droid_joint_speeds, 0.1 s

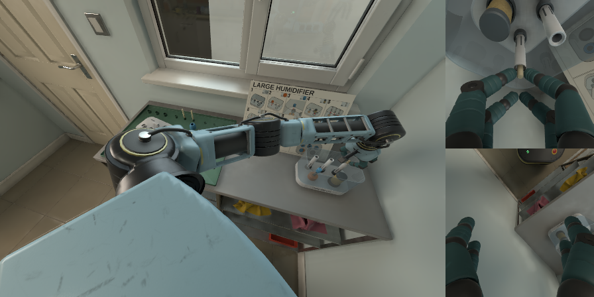R joints -40 134 58 106 -57 89 140, 432 -199 334, 0 0 -100, 0 100 0, 112, tips 19 -66 131, 19 66 131, -19 66 131, -19 -66 131. L joints 70 1 -59 47 -138 73 118, 684 26 136, 43 -9 -90, 19 98 0, 8, tips 19 12 131, 19 -12 131, -19 -9 131, -19 7 131. Torso joints 750. Base. Head 54 52. Camera 99 60 603, 36 50 -79, 81 -59 0

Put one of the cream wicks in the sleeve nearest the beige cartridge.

[0.00, 0.00, 0.00, 0.00, 0.00, 0.00, 0.00, 0.00, 0.000, 0.000, 0.000, 0.000, 0.000, 0.000, 0.000, 0.000, 0.000, 0.000, 0.000, 0.000, 0.15, 0.03, 0.05, 0.12, 0.07, 0.22, 0.01, 0.68, 0.000, 0.062, -0.002, 0.000, -0.069, -0.002, 0.000, -0.071, -0.001, 0.000, 0.076, -0.002, 0.000, 0.000, 0.000, 0.00, 0.00, 0.00]
